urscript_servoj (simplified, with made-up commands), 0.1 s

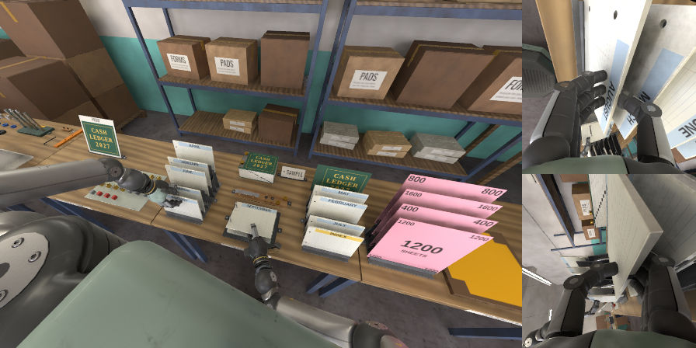R joints 22 1 -107 65 56 -13 -140, 425 211 77, 78 61 -17, -14 -11 -99, 1, tips 0 5 133, 23 24 147, 0 23 147, -23 23 147. L joints 93 102 -127 101 -36 0 -80, 372 578 143, 36 -9 -93, 91 25 32, 4, tips 0 11 144, 23 -11 146, 0 -11 146, -23 -11 146. Torso joints 936. Base. Camera 123 36 820, 61 27 -75, 41 -91 0
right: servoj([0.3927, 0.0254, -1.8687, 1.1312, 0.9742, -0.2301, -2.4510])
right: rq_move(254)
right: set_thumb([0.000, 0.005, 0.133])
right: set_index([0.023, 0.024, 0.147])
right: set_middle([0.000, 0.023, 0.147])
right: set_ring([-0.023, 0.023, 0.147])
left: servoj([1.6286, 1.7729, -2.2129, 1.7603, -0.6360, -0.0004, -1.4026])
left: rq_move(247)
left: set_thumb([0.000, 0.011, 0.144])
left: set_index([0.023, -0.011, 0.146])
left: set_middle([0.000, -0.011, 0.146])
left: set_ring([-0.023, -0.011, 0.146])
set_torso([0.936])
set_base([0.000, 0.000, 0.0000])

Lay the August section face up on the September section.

right: servoj([0.3885, 0.0204, -1.8686, 1.1174, 0.9785, -0.2186, -2.4439])
right: rq_move(208)
right: set_thumb([0.000, -0.038, 0.147])
right: set_index([0.023, 0.017, 0.144])
right: set_middle([0.000, 0.015, 0.145])
right: set_ring([-0.023, 0.016, 0.145])
left: servoj([1.6324, 1.7892, -2.1526, 1.7818, -0.7122, -0.0097, -1.3952])
left: rq_move(255)
left: set_thumb([0.000, -0.011, 0.132])
left: set_index([0.023, 0.001, 0.141])
left: set_middle([0.000, 0.003, 0.140])
left: set_ring([-0.023, 0.001, 0.141])
set_base([0.000, 0.000, -0.0001])
